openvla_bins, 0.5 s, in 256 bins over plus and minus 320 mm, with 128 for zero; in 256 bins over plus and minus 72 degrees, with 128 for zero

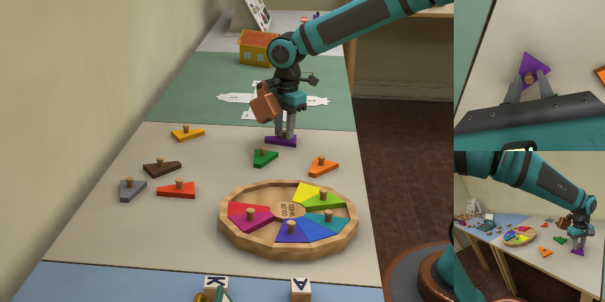R 153 -50 1593, 0 91 41, 64 31 -70, 31. Camera 632, 0 -91 -41

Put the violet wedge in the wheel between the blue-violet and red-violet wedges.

128 119 123 128 129 128 1
